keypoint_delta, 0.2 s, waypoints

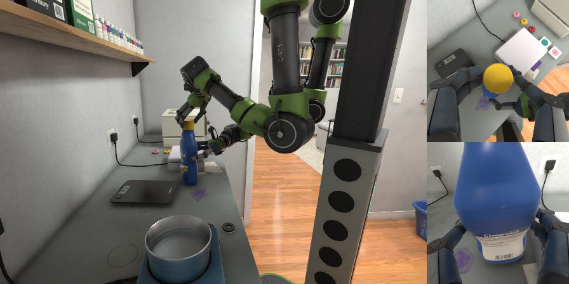R -93 310 866, -93 25 -28, -29 0 96, 101, tips 0 -57 145, 12 63 146, -12 59 147. L -98 172 865, -41 83 38, 69 1 73, 57, tips 0 38 145, 12 -36 146, -12 -36 146. Camera 1315, 0 29 96, 100 -1 0

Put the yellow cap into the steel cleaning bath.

R500499500496499514505499486t500530499i500475502m500475500 L479494492560508499521508536i500500500m500500500
